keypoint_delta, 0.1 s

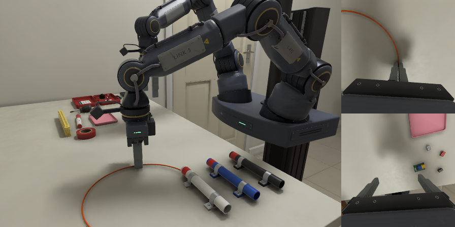R -78 173 812, 0 100 0, -39 0 92, 110. L -85 293 499, 0 100 0, -20 0 98, 2. Camera 305, 0 31 95, 100 1 0

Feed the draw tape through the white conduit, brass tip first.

R500500500500500500500500500 L500501501501500495499500504
